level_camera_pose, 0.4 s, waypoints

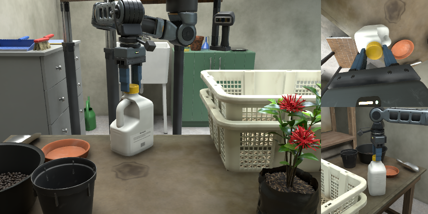R -92 215 896, -1 100 -2, -55 -2 -83, 47. Camera 1142, 0 30 95, 100 -1 0
R477554474499600498445498417047

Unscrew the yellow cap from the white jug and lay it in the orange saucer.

R477554474499600499445498417036
